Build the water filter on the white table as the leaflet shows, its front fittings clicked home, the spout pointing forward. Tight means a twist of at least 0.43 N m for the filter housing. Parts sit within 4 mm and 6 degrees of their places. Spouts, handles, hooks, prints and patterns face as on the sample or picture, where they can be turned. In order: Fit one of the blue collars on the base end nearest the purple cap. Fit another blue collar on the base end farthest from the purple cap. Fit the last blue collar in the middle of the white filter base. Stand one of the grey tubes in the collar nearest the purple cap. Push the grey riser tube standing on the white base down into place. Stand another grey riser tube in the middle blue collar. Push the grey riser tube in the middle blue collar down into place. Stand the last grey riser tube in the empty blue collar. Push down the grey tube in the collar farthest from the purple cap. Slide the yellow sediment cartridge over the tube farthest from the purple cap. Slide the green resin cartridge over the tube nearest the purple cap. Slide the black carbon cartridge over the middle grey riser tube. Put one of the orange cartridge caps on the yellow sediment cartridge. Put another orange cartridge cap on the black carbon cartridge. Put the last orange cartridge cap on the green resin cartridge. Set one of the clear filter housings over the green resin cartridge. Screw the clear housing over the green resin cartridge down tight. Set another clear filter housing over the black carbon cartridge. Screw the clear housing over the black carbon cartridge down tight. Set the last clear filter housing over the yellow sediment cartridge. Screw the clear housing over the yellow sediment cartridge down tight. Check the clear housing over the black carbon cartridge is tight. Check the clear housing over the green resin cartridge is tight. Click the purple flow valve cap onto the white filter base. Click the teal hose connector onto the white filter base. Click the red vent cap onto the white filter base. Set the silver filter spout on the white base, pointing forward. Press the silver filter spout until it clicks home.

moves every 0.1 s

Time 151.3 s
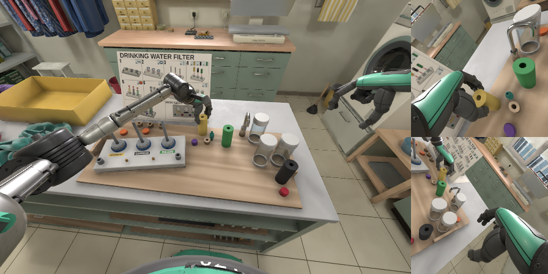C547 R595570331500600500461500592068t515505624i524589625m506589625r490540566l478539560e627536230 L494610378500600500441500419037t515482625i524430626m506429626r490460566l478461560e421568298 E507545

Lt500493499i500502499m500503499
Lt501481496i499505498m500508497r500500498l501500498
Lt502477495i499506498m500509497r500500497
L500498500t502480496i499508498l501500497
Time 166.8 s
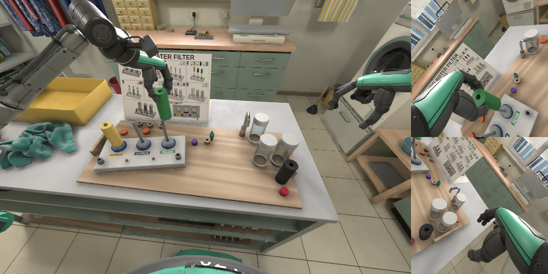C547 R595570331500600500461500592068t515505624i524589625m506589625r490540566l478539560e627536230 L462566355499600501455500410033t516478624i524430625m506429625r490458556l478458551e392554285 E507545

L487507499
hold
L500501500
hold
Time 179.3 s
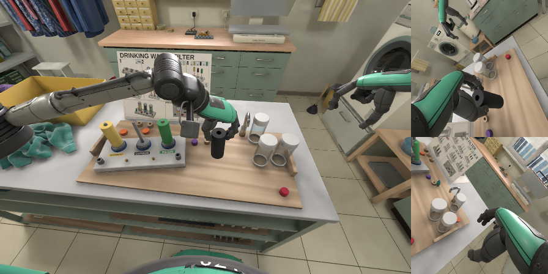C547 R595569331500600500461500592068t515505624i524589625m506589625r490540566l478539560e627536230 L505581327497599517403501474034t515479624i523430625m506429625r490457556l478458550e402546295 E507545

L449486514500482501500
L449487515499482501500
L449487517499483500500
L450486518500483500500
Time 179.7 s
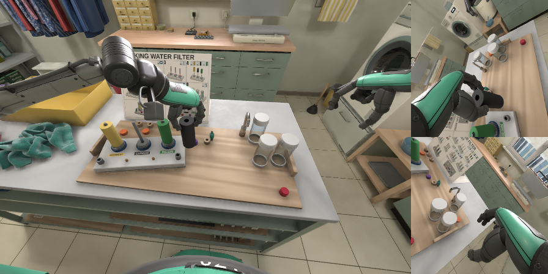C547 R595570331500600500461500592068t515505624i524589625m506589625r490540566l478539560e627536230 L482575333493599515414501450034t515479624i523430625m506429625r490457556l478458550e388542283 E507545

L450487518500483501500t502481495i499508498m500510497
L450488519500483501500
L451489520500483501500
L451490521500483500500t501481496
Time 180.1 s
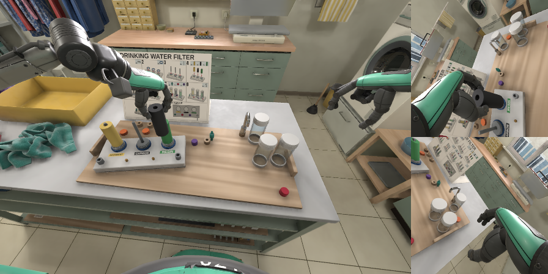C547 R595570331500600500461500592068t515505624i524589625m506589625r490540566l478539560e627536230 L460569341489599512429501429035t515479624i523430625m507429625r490457556l478458550e380538271 E507545

L451490522500483500500
L454493521500483501500
L459497520500485501500
L469502516500488501500
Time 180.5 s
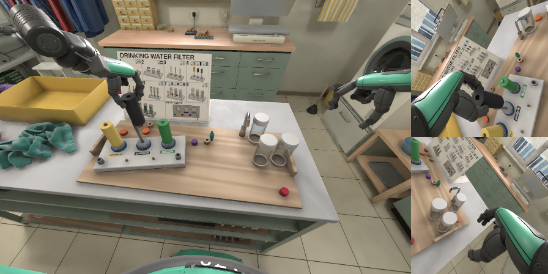C547 R595570331500600500461500592068t515505624i524589625m506589625r490540566l478539560e627536230 L440566350486599509449501414035t515479624i523430625m507429625r490457556l478458550e377536265 E507545

L480506510501492500500
L490506505501496500500
hold
hold
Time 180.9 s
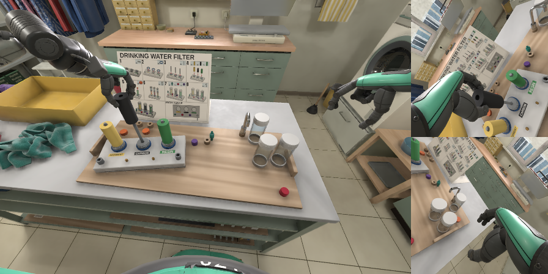C547 R595570331500600500461500592068t515505624i524589625m506589625r490540566l478539560e627536230 L434569353486599508456501410035t515479624i523430625m507429625r490457556l478458550e376536264 E507545

hold
hold
hold
L501499500
hold
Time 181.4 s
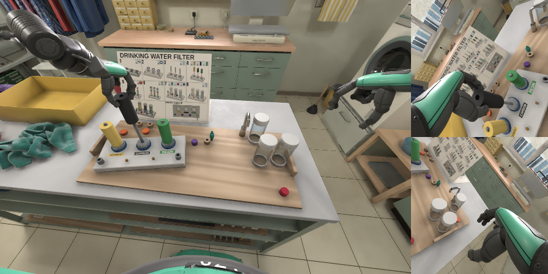C547 R595570331500600500461500592068t515505624i524589625m506589625r490540566l478539560e627536230 L435568353486599508455501410035t515479624i523430625m507429625r490457556l478458550e376536264 E507545

hold
hold
L499502500
L499505500
L499506500
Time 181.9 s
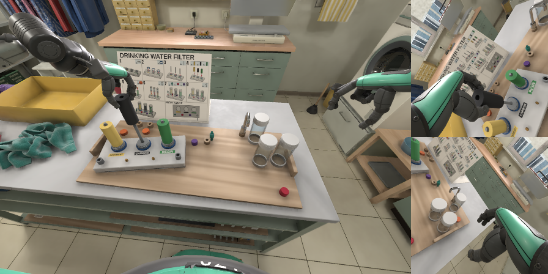C547 R595570331500600500461500592068t515505624i524589625m506589625r490540566l478539560e627536230 L434570353486599508456501410035t515479624i523430625m507429625r490457556l478458550e376536264 E507545

L500505500
L500505500
L500504500
L500502500
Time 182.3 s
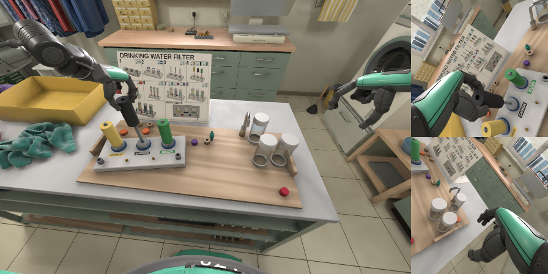C547 R595570331500600500461500592068t515505624i524589625m506589625r490540566l478539560e627536230 L434572353486599508455501410035t515479624i523430625m507429625r490457556l478458550e376537263 E507545

hold
L500500500
hold
L500502500
L500512500
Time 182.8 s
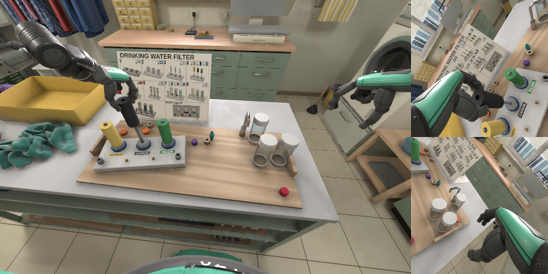C547 R595570331500600500461500592068t515505624i524589625m506589625r490540566l478539560e627536230 L434573353486599509456501410035t515479624i523430625m507429625r490457556l478458550e376537263 E507545

L500523500
L501531499
L501533500
L500533500
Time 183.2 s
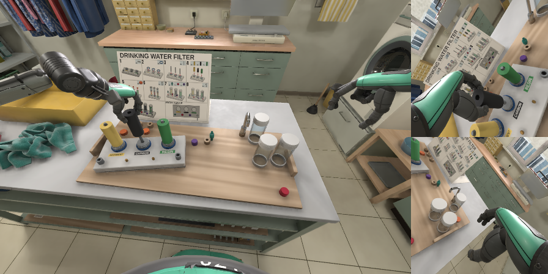C547 R595570331500600500461500592068t515505624i524589625m506589625r490540566l478539560e627536230 L434587353485599508456501410035t515479624i523430625m507429625r490457556l478458550e376539262 E507545

L500530500e501501502
L501523499
L500514500t502480495m499510497
L500512499t502481495
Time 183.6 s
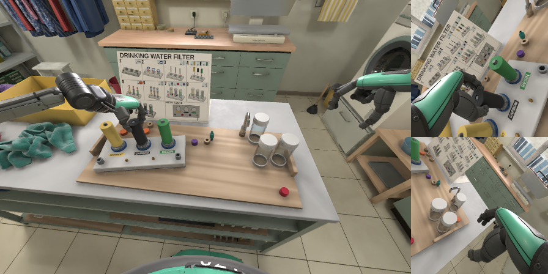C547 R595569331500600500461500592068t515505624i524589625m506589625r490540566l478539560e627536230 L434596353485599508456501410035t515479624i523430625m506429625r490457556l478458550e376539263 E507545

L500509500
L500505500t502481496
L500502500
Lt502480495
Lt502477494i499510497m500511496
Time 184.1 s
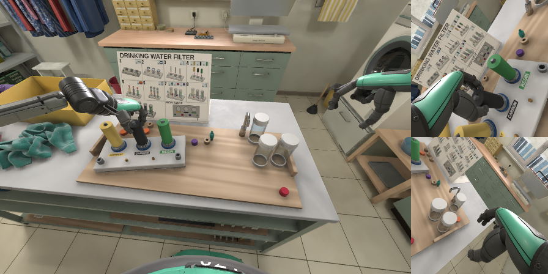C547 R595569331500600500461500592068t515505624i524589625m506589625r490540566l478539560e627536230 L434598353485598509456501410035t515479624i523430625m506429625r490457556l478458550e376540263 E507545

Lt502482496i500508498m500509497
Lt500494499i500503499m500503499
Lt500501500i500499500m500499500
Lt500502500i499498500m500499500
Li499498500m500498500
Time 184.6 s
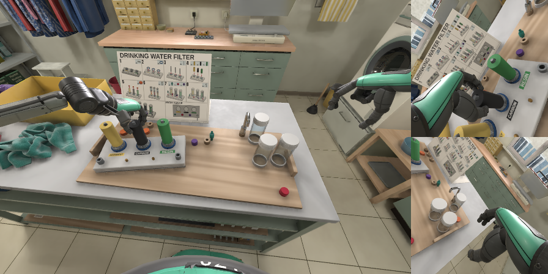C547 R595570331500600500461500592068t515505624i524589625m506589625r490540566l478539560e627536230 L434598353485598509456501410038t515481624i524428625m506428625r490457556l478458550e376540263 E507545

Lt501502500i500498500m500498500
Lt501505500i500495500m500494500r500501501l500501501
Lt500506500i500493501m500492500r500501502l501503503
Lm500494500r500502506l500501504
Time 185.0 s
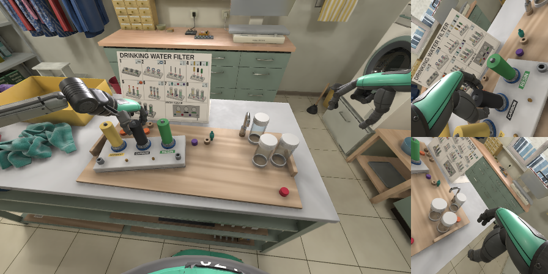C547 R595569331500600500461500592068t515505624i524589625m506589625r490540566l478539560e627536230 L434598353485599508456501410047t515485624i523423625m506422625r490458557l478459552e376540263 E507545

Li500496500r500501504l500501503
Lr500503504l501501506
Lr500502503l501501504
L500497500r500501503l501500504
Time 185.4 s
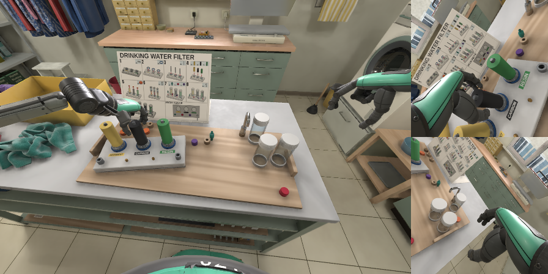C547 R595569331500600500461500592068t515505624i524589625m506589625r490540566l478539560e627536230 L434598353485599509456501410053t515487624i523419625m506419625r490461562l479461558e376540263 E507545

L500483500r500500502
L497470502500499500500r500500502
L485476511499497499500r500500502
L472489522498495498500t500497500i500503500m500503500r500499502
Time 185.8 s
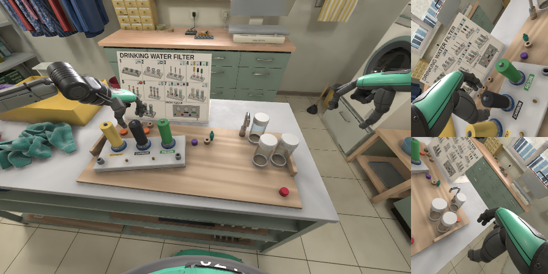C547 R595569331500600500461500592068t515505624i524589625m506589625r490540566l478539560e627536230 L432589355486599508457501410053t515487624i523419625m506419625r490461565l479461559e376538263 E507545

L463496529498493497500i500501500m500501500
L460498531499492496500t501489499i500505500m500505499r500499499l500500499
L461503530499492497500t500499500i501500500m500501500r500499500l500500501
L463511528499493497500t500491499i500505500m500506499r500500499l500500499
